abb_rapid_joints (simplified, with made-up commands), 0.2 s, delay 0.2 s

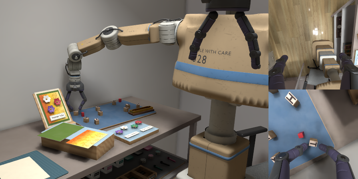R joints 81 71 -120 40 -60 27 100, 260 -710 52, 0 0 -100, 84 -55 0, 27, tips 0 -22 146, 0 22 146. L joints 142 -2 -146 58 -84 71 -144, 441 212 437, 0 0 -100, 0 -100 0, 126, tips 0 75 146, 0 -74 147. Torso joints 549. Base. Camera 975 509 511, -66 -71 -25, -73 68 2
T_ROB_R: MoveAbsJ [81.1,70.7,-120.2,39.6,-59.8,26.9,100.3], v10, fine, tool0;
T_ROB_R: g_MoveTo 26.9;
T_ROB_R: Set_thumb [0.0,-22.0,145.7];
T_ROB_R: Set_index [0.0,21.5,146.0];
T_ROB_L: MoveAbsJ [142.4,-2.5,-145.9,57.9,-83.9,71.3,-144.4], v10, fine, tool0;
T_ROB_L: g_MoveTo 126.1;
T_ROB_L: Set_thumb [0.0,74.6,146.0];
T_ROB_L: Set_index [0.0,-74.1,146.5];
Set_torso [549.3];
Set_base [0.0,0.0,0.0];

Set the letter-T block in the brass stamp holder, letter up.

T_ROB_R: MoveAbsJ [76.7,69.0,-119.7,37.4,-56.5,29.0,101.9], v100, fine, tool0;
T_ROB_R: g_MoveTo 30.1;
T_ROB_R: Set_thumb [0.0,-23.1,146.3];
T_ROB_R: Set_index [0.0,23.7,146.5];
T_ROB_L: MoveAbsJ [142.4,-2.5,-146.0,57.9,-83.9,71.3,-144.4], v10, fine, tool0;
Set_base [0.2,-0.1,0.0];
